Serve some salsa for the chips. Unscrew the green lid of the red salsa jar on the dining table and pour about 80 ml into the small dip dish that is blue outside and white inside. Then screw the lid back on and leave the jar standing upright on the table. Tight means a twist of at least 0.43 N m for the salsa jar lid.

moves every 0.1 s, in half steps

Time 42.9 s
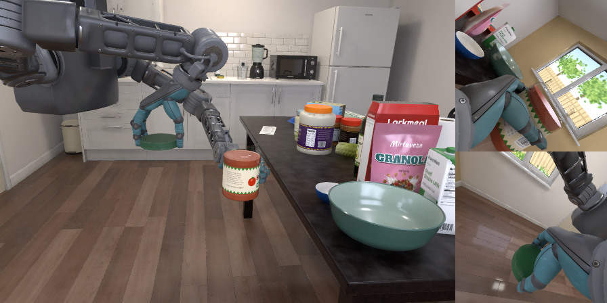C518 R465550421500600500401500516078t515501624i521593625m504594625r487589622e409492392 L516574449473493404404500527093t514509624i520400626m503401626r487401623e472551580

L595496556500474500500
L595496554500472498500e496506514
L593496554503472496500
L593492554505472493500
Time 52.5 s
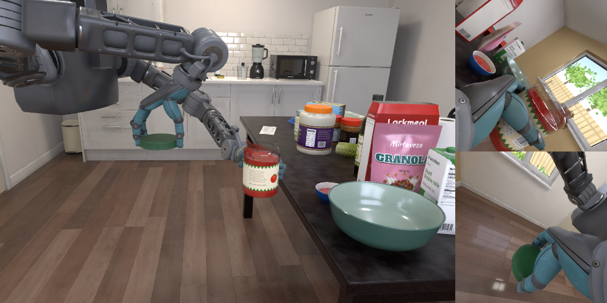C518 R465550421500600500401500516078t515501624i521593625m505594625r488589622e409492392 L525574453480494402402499520093t511508624i520401626m503401626r487399622e471553581

L407494445500526500500
L407494443500524500500
L409496445500524500500
L407498445500522500500e505490462
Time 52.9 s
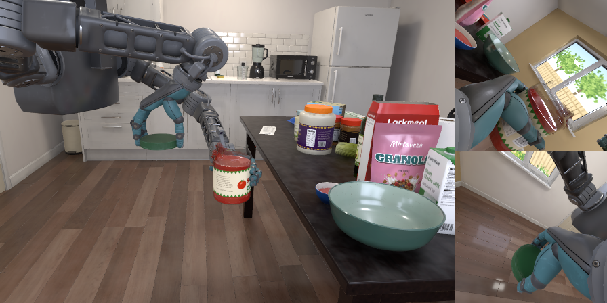C518 R465550421500600500401500516078t515501624i521593625m505594625r488589622e409492392 L505574442464494407407499536093t511508624i520401626m503400626r487399622e472552576

L407496445498522500500e501492462
L407496443498522500500e498496457
L409496443500520500500e494500457
L407496443500520500500e492498454
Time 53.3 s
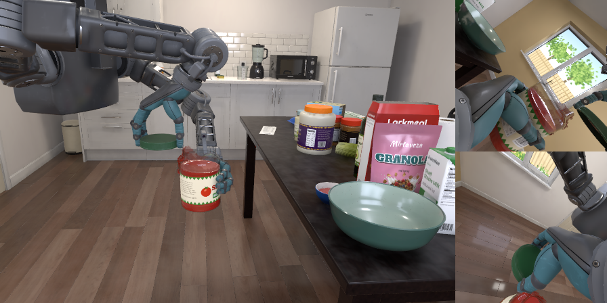C518 R465550421500600500401500516078t515501624i521593625m505594625r488589622e409492392 L485574431450494414413499550093t511508624i520401626m503400626r487399622e471551568

L409496445500518500500e491498452
L424498455500516500500e492498458
L446496466500512500500e492498469
L474496482e496500483
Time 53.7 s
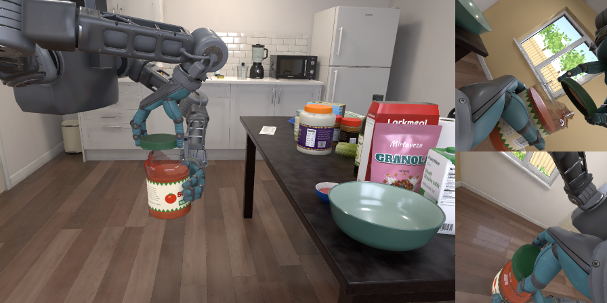C518 R465550421500600500401500516078t515501624i521593625m505594625r488589622e409492392 L469574422441493420420499559093t511508624i520401626m503401626r487399622e469551560

Le499500494
L500498500
hold
hold
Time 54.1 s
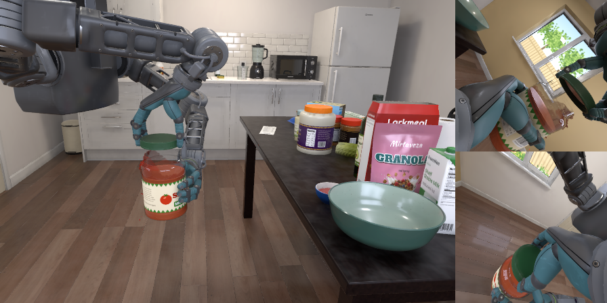C518 R466550421500600500401500516078t515501624i521593625m505594625r488589622e409492392 L468574422440494420420499560093t511508624i520401626m503400626r487399622e469551559

hold
hold
L500496498
hold
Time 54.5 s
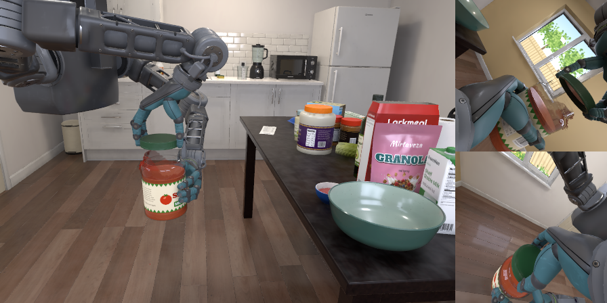C518 R465550421500600500401500516078t515501624i521593625m505594625r488589622e409492392 L468574422440494420420499560093t511508624i520401626m503400626r487399622e469551559

Rt503548491m500484499
hold
hold
hold
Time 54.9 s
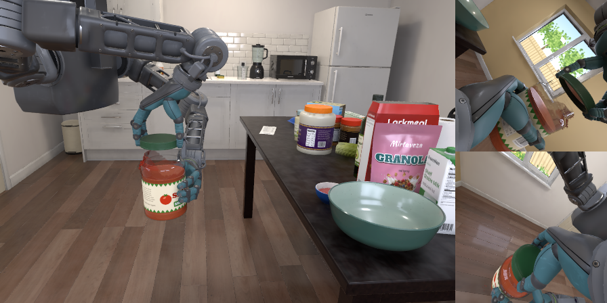C518 R465550421500600500401500516078t516501624i521594625m504594625r488589622e409492392 L468574422440493420420499560093t511508624i520401626m503400626r487399622e469551559

hold
hold
hold
hold
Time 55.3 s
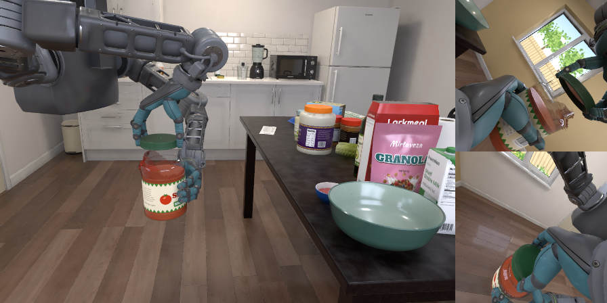C518 R465550421500600500401500516078t516501624i521594625m504594625r488589622e409492392 L468574422440493420420499560093t511508624i520401626m503400626r487399622e469551559

hold
hold
hold
Le505490495
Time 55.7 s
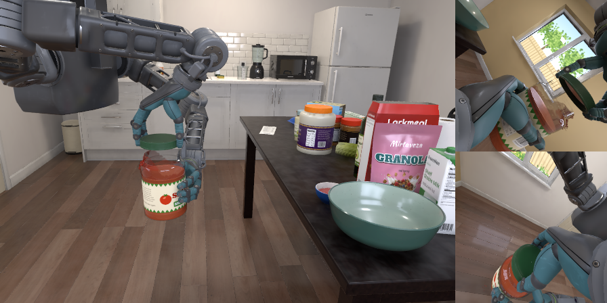C518 R465550421500600500401500516078t516501624i521594625m504594625r488589622e409492392 L468574422440493420420499560093t511508624i520401626m503400626r487399622e469551559

Le509480493
Le511474491
R500506498t501548491r501494500 L500496500500500502500
R500512498 L496496499501500506500
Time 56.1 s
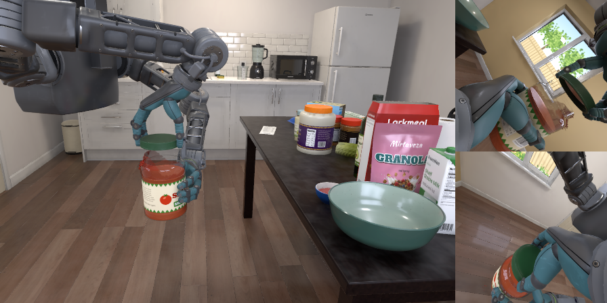C518 R466550421500600500401500516078t516501624i521594625m504594625r488589622e409492392 L468574422440493420420499560093t510508624i520401626m503400626r487399622e471547558

R500518500 L496498499
R500522500 L498498500
R500522500
R502518498
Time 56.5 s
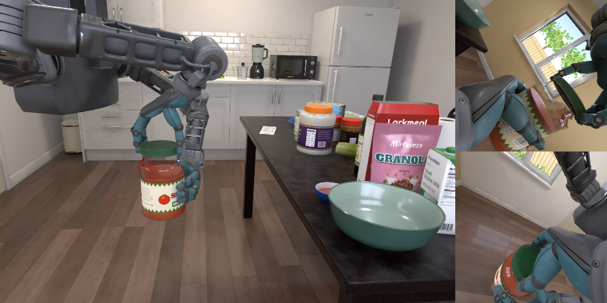C518 R465554421500600500401500516078t516501624i521594625m504594625r488589622e409494391 L467574422440492420420497560093t510508624i520401626m503400626r487399622e470548558

R502514498
R502514498
R500514498
R500514498e502496502
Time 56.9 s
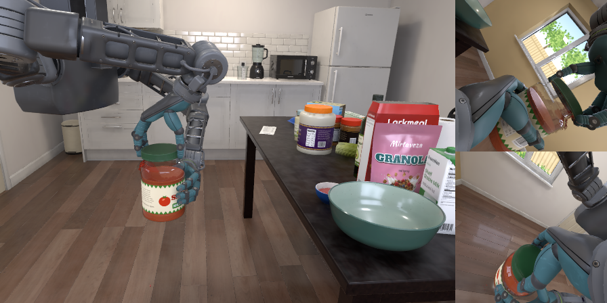C518 R466556421500600500401500516078t515501624i521593625m504594625r488589622e410495391 L467575422441492420420496560093t509508624i519401625m502400626r487399622e470548558

R500514498e502498502
R500512500
R498512500500508502500
R498512498500518502500 L500488498498498498500
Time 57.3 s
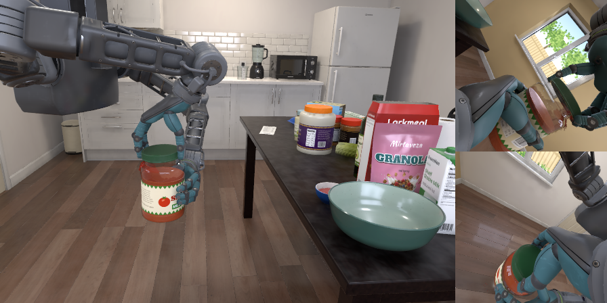C518 R466557421501600500401501517078t515501624i521593625m504594625r488589622e409494391 L467575422441492420420495560093t508508623i518400625m502400626r487399622e470548558

R498512498500532502500 L500490498498496498500
R496512499502544502500 L500490498498494498500
R496510499501560504500e478506487 L500490498498492498500
R498506502502572502500e468506481 L500500500500490500500e486530512
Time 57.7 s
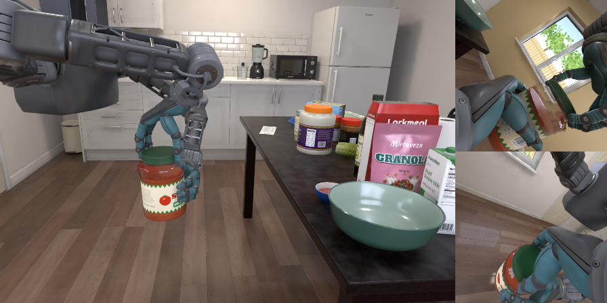C518 R465558421501600500410501544078t514501624i521593625m504594625r488589622e406496389 L467574422443492418418497557093t506508623i519401625m503400626r487399622e469552560

R498504502500586500500 L498498498500488500500
R496504501500596500500e432516468 L498498498500488500500
R496502501502604500500 L496496497500488500500
R497500504502606500500e413510472 L498496500500486500500t512449501m501520499r500507501
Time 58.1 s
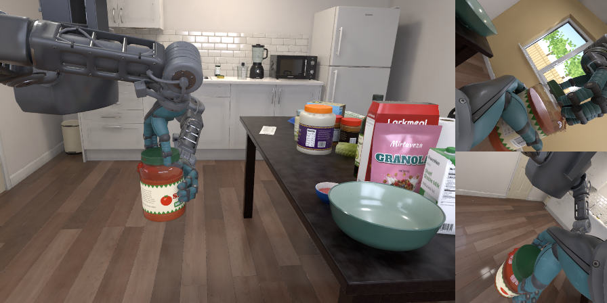C518 R465558421500600500454500589078t514501624i521593625m504594625r488589622e394498384 L467574422450492414414497550093t506508623i519401625m503400625r488398622e465559562

R499500504500606498500t504549491 L500496500502486500500e466544511
R499502504500606498500 L500496500502486500500t513449501
R500502502500606498500 L500496500500488502500e481520503
R502502502500606498500 L500498500500486502500
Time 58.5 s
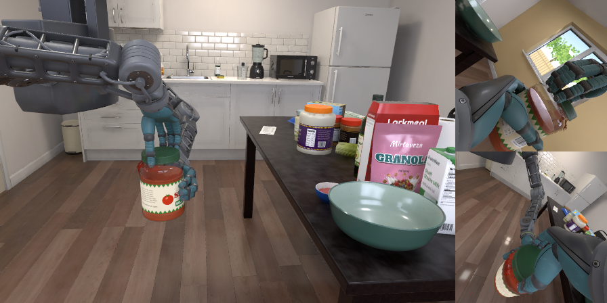C518 R464558422500600500524500597078t514501624i521593625m504594625r488589622e376502380 L467574422458492410409497542093t508508623i519401625m503400626r488399622e459566564

R504500503500602498500 L502496500500486500500
R502502502500598498500t505548491 L502498500502488500500
R504500503500594500500 L502498500502488500500
R504500503500592500500t504551489i499470498m500483498r500494500 L502498498502488500500
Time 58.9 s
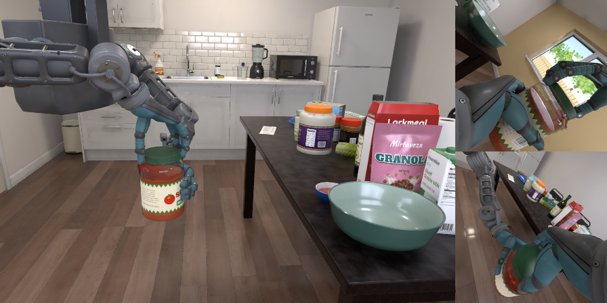C518 R465558423500600500580500560078t514501624i521593625m504594626r488589622e362508379 L467574422466492406406497534093t509508624i519401625m503400626r488399622e459566564

R504500503500590498500 L502498498502488500500
R504500501500588498500 L502498498500490500500
R504500501500588498500 L500498500500490500500
R504500501500592500500 L498498500502488502500
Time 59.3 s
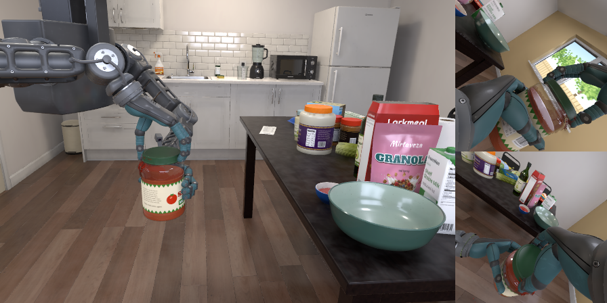C518 R466559423500600501600500504077t514502624i521594625m503595625r487590622e361508379 L467574422473492404404497527093t510508624i519401625m503400626r488399622e458567563

R504498501498598500500 L498496500502488502500
R506498499498602500500 L500498498502488500500
R506498497498604498500e600450510 L500498498500486500500
R505498497498604498500 L500498500500486502500
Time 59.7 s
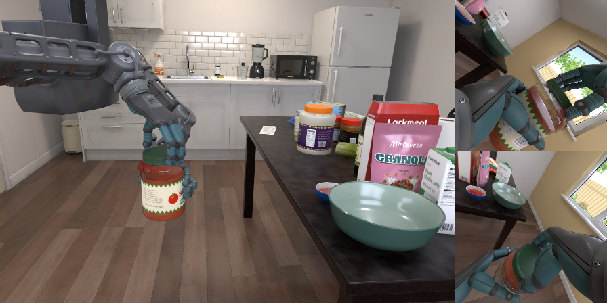C518 R467559423499600501580501440077t514502624i522594625m503595625r487590622e376501380 L467574422482492402402497519093t510508624i519401625m503400626r488399622e456568562

R503498496498604498500e609450527 L498498500500486502500
R505498497498594498500e599454532 L500498500502488500500
R503500496498582500500 L502498500502490500500
R501498496498564500500 L502496500500492502500
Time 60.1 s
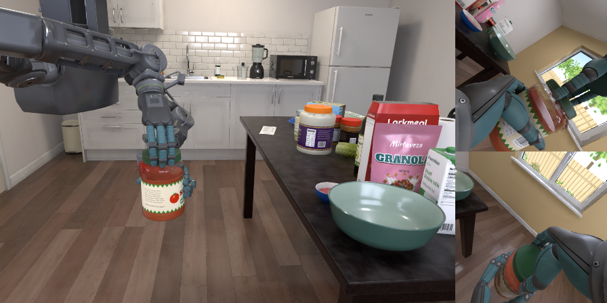C518 R467559422500600501528501404077t510502624i523593625m504595625r487591622e395493385 L467574422489492401401497511093t511509624i520401626m503401626r488400622e455570561

R501500496498550500500t509551489m500481498r500494500 L502498500500492502500i499527502
R501500496498530500500
R501500496498516500500t515550489
hold
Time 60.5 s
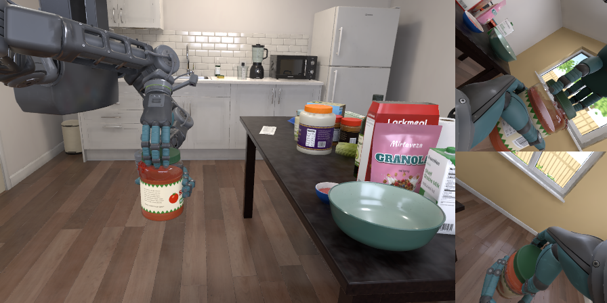C518 R467559422500600500506500400077t507503624i524593625m506596625r487592622e400493387 L466574422490492401401497510093t511509624i519401626m503401626r487400622e454570560

Rt517551489m498480498
Lt507449500
hold
R500498498500508500500
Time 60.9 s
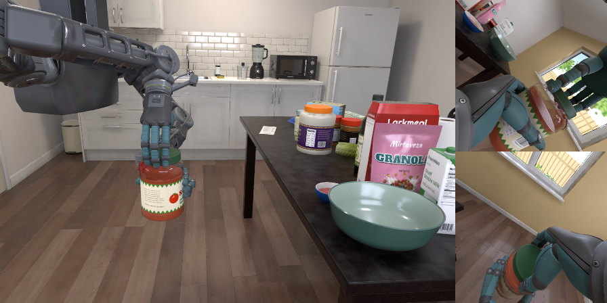C518 R467559422500600500506500400077t512502624i524593625m505595625r487591622e400493387 L467574422490492401401497510093t511509624i519401626m503401626r487400622e454570560

R500498498500518500500e513492508 L502498500502492500500
R501500496500526500500t513551488i496470497m498481498
L504498501500492500500t506449500r501505501
Rt518551488
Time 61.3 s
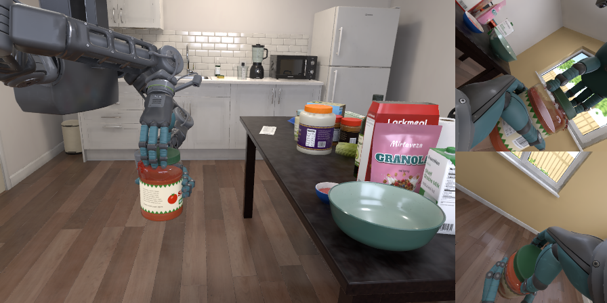C518 R467559422500600501497501400077t510502624i524593625m505596625r487592622e402492388 L466574422490492401401497510092t511509624i518401626m503402626r487401622e454570560

R498498500498508500500
hold
Rt519551488
hold
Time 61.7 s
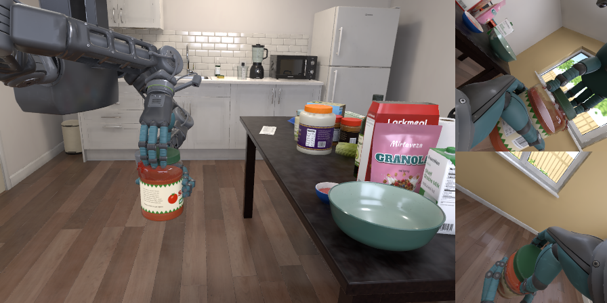C518 R467559422500600500497500400077t511502624i524593625m505596625r487591622e402492388 L466574423490492401401497511092t510509623i519402626m503402626r488400622e454570561

hold
hold
hold
Rt519552488i495470498m497481498
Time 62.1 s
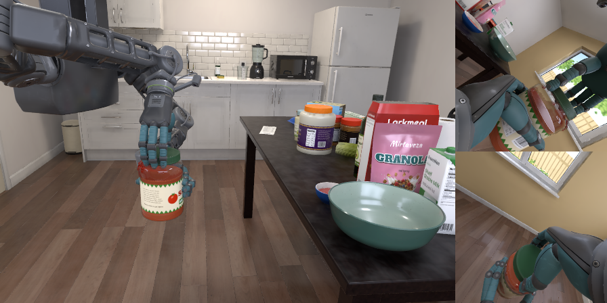C518 R467559422500600500498500400077t512502624i524593625m505596625r487591622e402492388 L466574423490492401401497511092t510509623i519402626m503402626r488400622e454570561

Lt506448500i500526502m501517498r501504500
Rt515545492i495474499m498483499r500494500
R500498498500500500500t506519500i498489501m499493500r500498500
R500496498500490500500t498499500i501501500m501501500r500501500 L502498498500492502500
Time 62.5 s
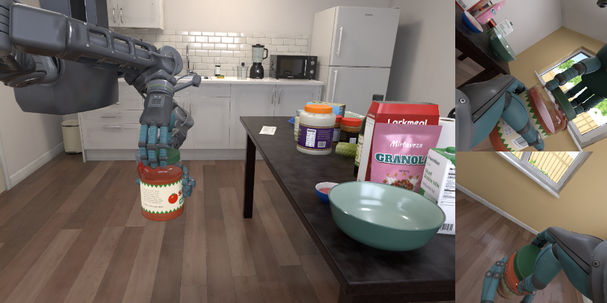C518 R467559422500600500499500400078t514502624i523593625m505596625r487591622e401492388 L467574423490492401401497511092t509509623i519402626m503401626r488400622e454570561

R500496498500490502500t498497500i501503500m501503500r500503500 L502498498
R500496500500496502500t498496499i500505500m501505500r500505500 Lr500506501
Rt499485498i499512499m500510500r500513500
Rt501485497i497511498m499508500r501510500
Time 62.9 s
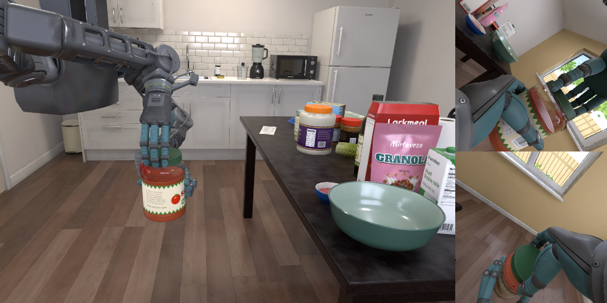C518 R467558422500600500505500400091t513495623i524600625m506601626r487597622e400492387 L467574423493492401400497508092t509508624i518401626m503401625r488400622e454570560

Rt502490499i498506499r501509499
Rt501498500i498501500
R500490498t501502501
R500476498t501503501i499499500
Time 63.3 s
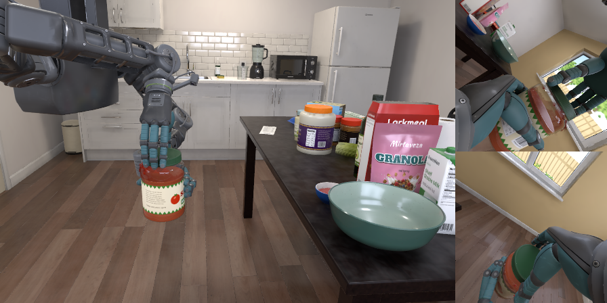C518 R467558422500600500504500400096t515486622i522607624m505606626r488606621e400492387 L467574423493492401400496507092t509508624i518401626m503401625r488400622e453571560

R499460496r500501500
R497450494
R495446489e480480497 L512496512
R492448485 L530496528
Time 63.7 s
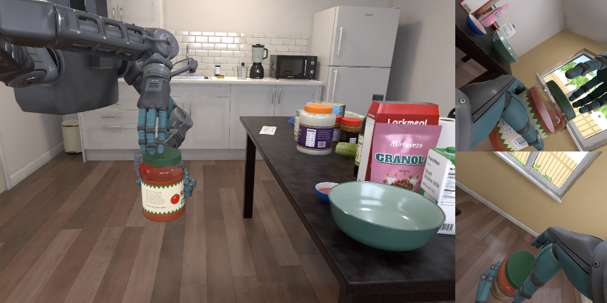C518 R466549421500600500504500400096t515488623i521602625m505606626r488607621e397489387 L467574423493492401400496507092t509508624i518401626m503401625r488400622e454570561

R489456478 L555496552500496500500
R487466474 L571496569500494500500e527490564
R486478472 L580494580500490500500e528486573
R487488474 L584492580500490500500e524486572
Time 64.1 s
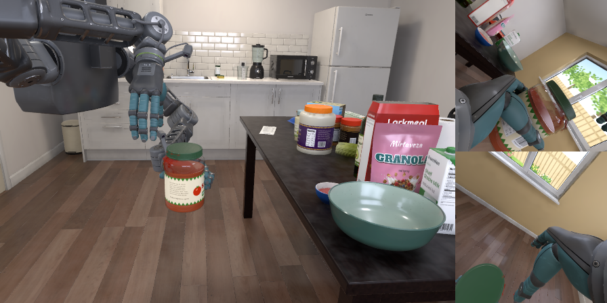C518 R464542416500600501504501400096t516488623i521602625m505606626r488607621e391489385 L480574436497492400400496503092t509508624i518401626m503401625r488400622e458569573

R491494481 L582492580500488500500e517488569
R494496485 L580492580500486500500e513486564
R497498492 L580492580500484498500e510486560
L582494580498482498500e506486557
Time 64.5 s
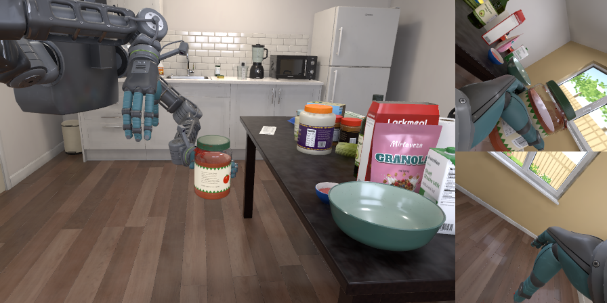C518 R462541413500600501505501400096t516488623i521602625m505606626r488607621e388490384 L497573452506493400400497494092t509508624i518401626m503401625r488400622e461566586

L582494580498482500500e503486553
L580494580500482500500e501486551
L580494580500480500500e502486547
L580496580500478500500e500486542
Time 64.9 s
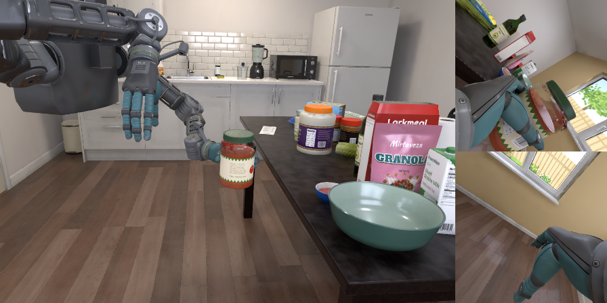C518 R462541413500600500504500400096t516488623i521602625m505606626r488607621e388490384 L513572469519493402402497481092t509508624i518401626m503401625r488400622e462563597

L580494580500478500500e501486538
L580496578500478500500e499486534
L580498580500476498500e500488530
L580496580500476498500e499488524
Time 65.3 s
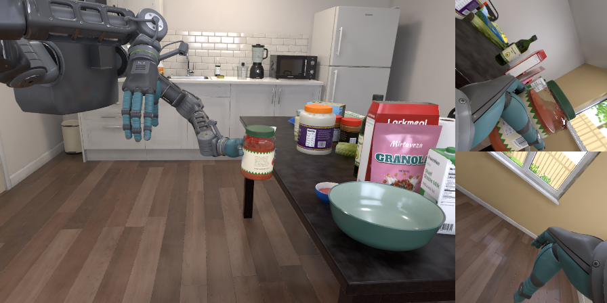C518 R462541413500600500504500400096t516488623i521602625m505606626r488607621e388490384 L530572485534493406406497466092t509508624i518401626m503401625r488400622e462560604

L580500578500476500500e499490520
L580500578500474500500t508449500i501526502m501519499e500492516
L580504578500474500500e501494510
L580506580500474498500e501494506
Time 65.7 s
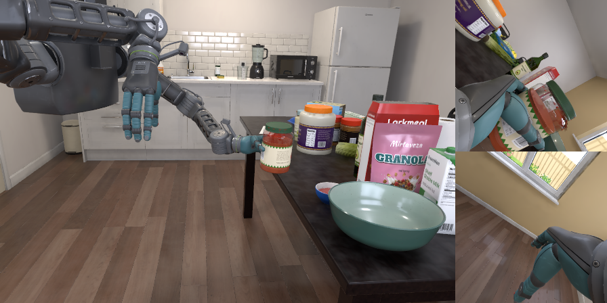C518 R462541413500600500504500400096t516488623i521602625m505606626r488607621e388490384 L546573501549493413413497451092t510508624i519401626m503401625r488400622e461559608

L578516578500476498500e502496500
L576524575500478500500e503500496
L567536566500484500500e501504492
L555550554e500508486
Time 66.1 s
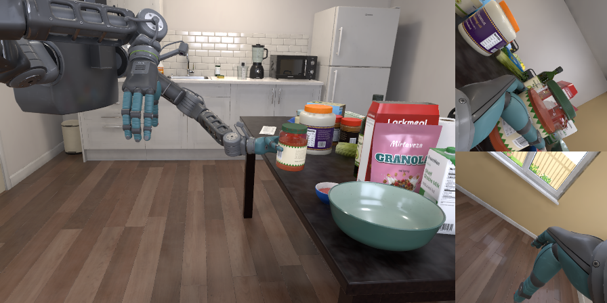C518 R462541413500600500504500400096t516488623i521602625m505606626r488607621e388490384 L561578517562493421421498438092t511508624i519401626m503401625r488400622e462559607

L534552533e500510484
L516540514e500510486
L506524503e500508488
L502516500t505449500e499506490
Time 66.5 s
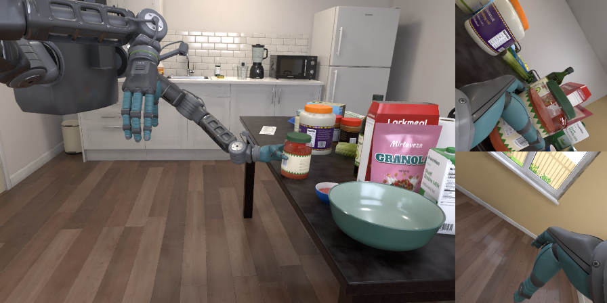C518 R462541413500600500504500400096t516488623i521602625m505606626r488607621e388490384 L566587521562493422422498438092t511508624i519401626m503401625r488400622e461561604

L502508500e501502494
hold
hold
hold
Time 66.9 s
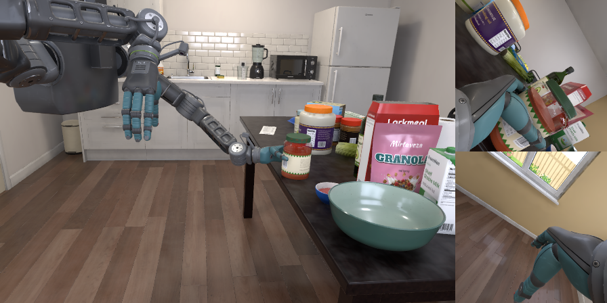C518 R462541413500600500504500400096t516488623i521602625m505606626r488607621e388490384 L566588521562492422422498438092t512508624i520401626m504401625r488400622e461561604

Lt502449500i500525502
L502504502
L502506502t501467503i500516502m500512500r500504501
Lt500492502i500504501m500503500r500501500
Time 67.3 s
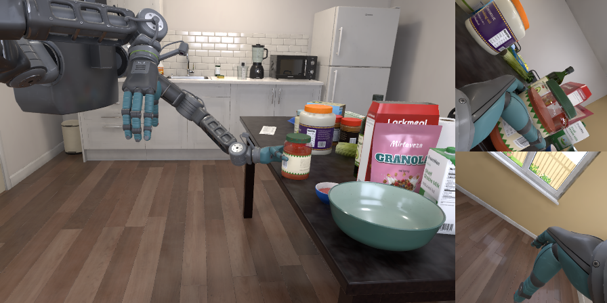C518 R462541413500600500504500400096t516488623i521602625m505606626r488607621e388490384 L566588521562492422422498438093t512509624i520401626m504401625r488400622e461561604

Lt500501500i500499500m500498500r500498500
Lt500502499i500497500m500496500r500496500
Lt501502499i500495498m500492499r500494499
Lt502511494i500481490m500481492r500484493
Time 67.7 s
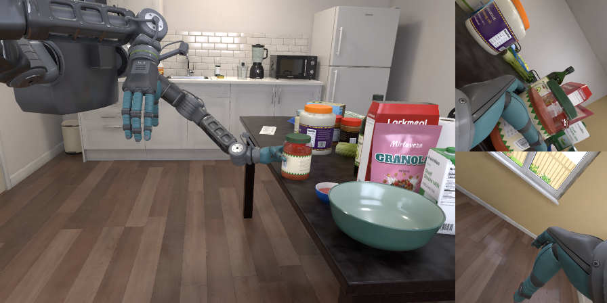C518 R462541413500600500504500400096t516488623i521602625m505606626r488607621e388490384 L566588521562492422422498438096t512516621i520396625m504397625r488396622e461561603

Lt503520487i501477485m500480489r499482490
Lt502520485i501482488m500484490
Lt502510492i501493495r499491493
Lt502500500
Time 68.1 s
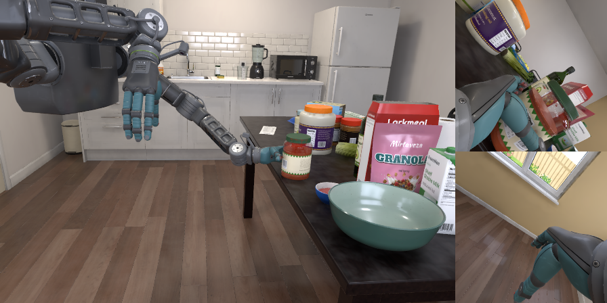C518 R462541413500600500504500400096t516488623i521602625m505606626r488607621e388490384 L566588521562493422422498438096t515536608i521375611m504376614r488378612e461561604

Lt499496503r500497498
Lt498497503
Lt499498502i500501500
hold
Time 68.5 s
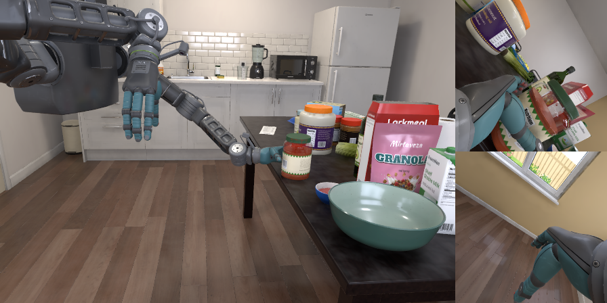C518 R462541413500600500504500400096t516488623i521602625m505606626r488607621e388490384 L566589521562493422422498438096t514532612i521376612m504375613r488375610e461561604

hold
hold
hold
hold
